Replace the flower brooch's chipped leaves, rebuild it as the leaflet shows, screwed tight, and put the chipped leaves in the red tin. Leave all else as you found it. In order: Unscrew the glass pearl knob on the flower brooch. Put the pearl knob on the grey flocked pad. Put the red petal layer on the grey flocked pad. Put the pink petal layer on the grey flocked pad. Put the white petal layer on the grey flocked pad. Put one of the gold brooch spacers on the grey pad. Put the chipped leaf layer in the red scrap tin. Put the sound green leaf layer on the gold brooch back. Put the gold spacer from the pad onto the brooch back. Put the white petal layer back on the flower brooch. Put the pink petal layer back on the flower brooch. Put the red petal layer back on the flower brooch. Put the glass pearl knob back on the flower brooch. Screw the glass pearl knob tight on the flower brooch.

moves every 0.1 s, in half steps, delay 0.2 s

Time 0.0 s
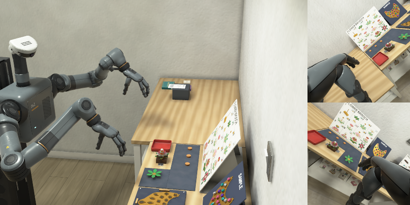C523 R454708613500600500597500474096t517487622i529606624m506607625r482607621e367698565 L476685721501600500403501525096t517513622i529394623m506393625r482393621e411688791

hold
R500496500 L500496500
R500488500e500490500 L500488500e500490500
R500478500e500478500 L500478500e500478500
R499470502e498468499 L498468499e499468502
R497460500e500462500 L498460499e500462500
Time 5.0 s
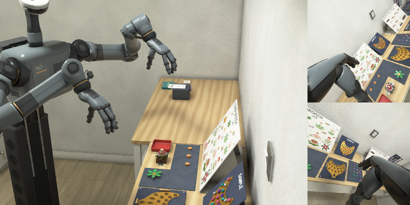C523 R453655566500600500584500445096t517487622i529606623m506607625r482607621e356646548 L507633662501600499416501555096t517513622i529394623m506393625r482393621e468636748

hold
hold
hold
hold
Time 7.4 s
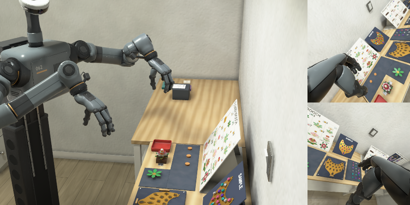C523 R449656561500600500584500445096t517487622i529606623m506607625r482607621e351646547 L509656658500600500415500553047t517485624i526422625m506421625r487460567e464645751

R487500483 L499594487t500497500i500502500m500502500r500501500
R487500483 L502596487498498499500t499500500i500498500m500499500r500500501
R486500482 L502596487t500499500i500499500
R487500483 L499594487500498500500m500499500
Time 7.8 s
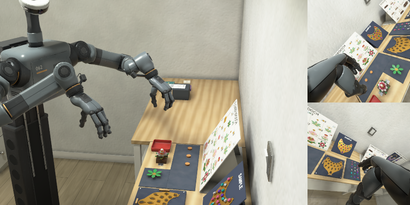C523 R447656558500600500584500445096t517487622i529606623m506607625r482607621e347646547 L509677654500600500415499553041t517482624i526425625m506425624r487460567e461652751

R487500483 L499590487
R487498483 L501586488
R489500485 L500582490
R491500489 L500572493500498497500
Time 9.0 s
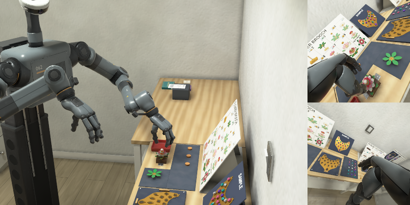C523 R441656550500600500584500445096t517487622i529606623m506607625r482607621e339645547 L510719649500600500414500551041t517482624i526424625m506424624r487460567e453669746

hold
L499500502500528500500t500494500i500505500m500505500
L499502502499558502500t500489500i499511500m500511500
L500504503500578503500t500495499i500502500m500502500r500500499
L500504503499590502500t501483496i499508499m500507498r500500497
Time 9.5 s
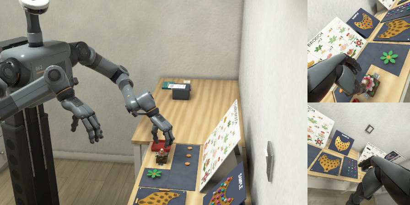C523 R441656550500600500584500445096t517487622i529606623m506607625r482607621e339645547 L509720649500600500422500563036t517479624i526427625m506426624r487460567e453667747

L502504504499588502500t500498500i500503500m500503500r500500499
L502504504499582502500r500500501
L500504503499584502500m500499500
L500504500499586502500t501486496i499508498m500507498r500500499
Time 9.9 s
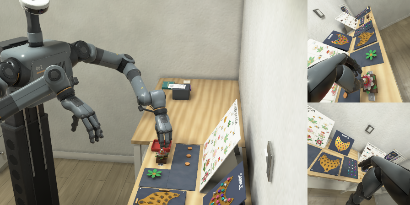C523 R441656550500600500584500445096t517487622i529606623m506607625r482607621e339645547 L509722650500600501476499597018t517468622i525434624m506434624r487460565e462653749

L498504499499590502500t500498500i500502500m500501500r500499500
L498506499498596503500t501488497i500506499m500506499r500500498
L498506499498598503500t499508502i500497501m500498501r500500501
L498504499499600502500
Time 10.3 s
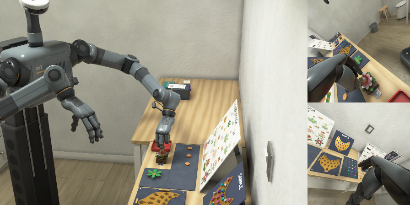C523 R441656550500600500584500445096t517487622i529606623m506607625r482607621e339645547 L509723651501600501541499591010t517464622i525438624m506437623r487459566e468651740

L498504499502594501500i500496501
L500502497502580501500m500499501
L498500499502556501500
L498498499502528501500
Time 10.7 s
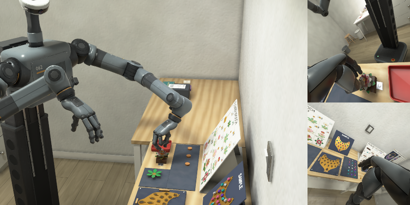C523 R441656550500600500584500445096t517487622i529606623m506607625r482607621e339645547 L509725650500600500591500542018t517470623i525436625m506436624r487460567e474654720

hold
hold
hold
L500508500
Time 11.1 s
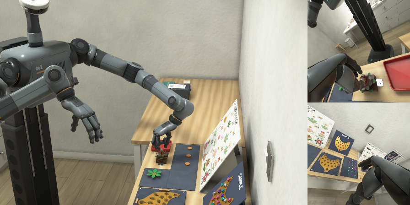C523 R441656550500600500584500445096t517487622i529606623m506607625r482607621e339645547 L509725650500600500597500524019t517471623i525436625m506436625r487460567e475653712

L500514500
L500516500
L502512501
L500506500498500499500
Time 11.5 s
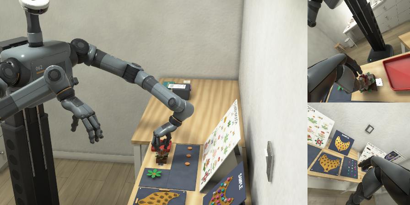C523 R441656550500600500584500445096t517487622i529606623m506607625r482607621e339645547 L509727650500600500597500524019t517471623i525436625m506436625r487460567e475654711

hold
L500500500
hold
Lt500497500i500503500m500503500
